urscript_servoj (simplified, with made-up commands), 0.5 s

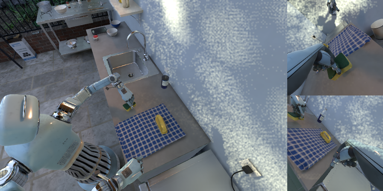R joints 102 52 -85 99 104 -34 0, 537 85 1088, 1 0 -100, 42 91 0, 9, tips 17 66 127, 17 112 127, 6 69 82, -9 63 72, -21 61 62. L joints -26 49 59 111 96 -85 -47, 287 484 988, 3 9 -100, -87 49 2, 17, tips 18 -60 128, 16 -118 127, 7 -68 77, -9 -63 67, -21 -61 59. Torso joints 400. Camera 647 8 1885, -25 54 -80, 92 38 -3
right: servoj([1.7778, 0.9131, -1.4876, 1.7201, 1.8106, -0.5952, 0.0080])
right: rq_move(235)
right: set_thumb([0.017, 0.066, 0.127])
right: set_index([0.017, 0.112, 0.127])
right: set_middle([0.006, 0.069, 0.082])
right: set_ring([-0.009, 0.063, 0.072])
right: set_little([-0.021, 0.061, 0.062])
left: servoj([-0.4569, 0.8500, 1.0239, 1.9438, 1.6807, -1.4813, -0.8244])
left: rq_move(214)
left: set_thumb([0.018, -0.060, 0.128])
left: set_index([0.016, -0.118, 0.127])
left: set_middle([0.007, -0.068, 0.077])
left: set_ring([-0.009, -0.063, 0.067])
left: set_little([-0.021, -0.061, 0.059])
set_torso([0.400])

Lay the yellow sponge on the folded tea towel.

right: servoj([1.7767, 0.9132, -1.4869, 1.7195, 1.8117, -0.5951, 0.0065])
right: set_thumb([0.017, 0.065, 0.126])
right: set_index([0.016, 0.112, 0.127])
right: set_middle([0.007, 0.069, 0.082])
right: set_ring([-0.009, 0.063, 0.071])
right: set_little([-0.020, 0.061, 0.063])
left: servoj([-0.2764, 0.9257, 0.7267, 2.1208, 1.5112, -1.3373, -0.5250])
left: rq_move(254)
left: set_thumb([0.016, -0.064, 0.127])
left: set_index([0.017, -0.113, 0.127])
left: set_middle([0.008, -0.068, 0.073])
left: set_ring([-0.010, -0.063, 0.063])
left: set_little([-0.020, -0.061, 0.055])
